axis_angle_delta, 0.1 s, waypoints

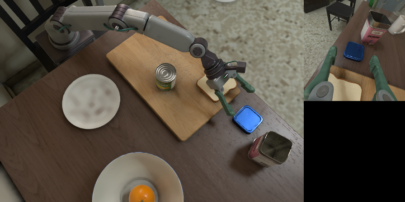R 682 270 72, 84 12 -53, 14 -99 1, 89. Camera 731 -98 848, -28 19 -94, 64 76 -3

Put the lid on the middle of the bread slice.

position: 0.8 -0.1 -0.8; gripper: 10.0
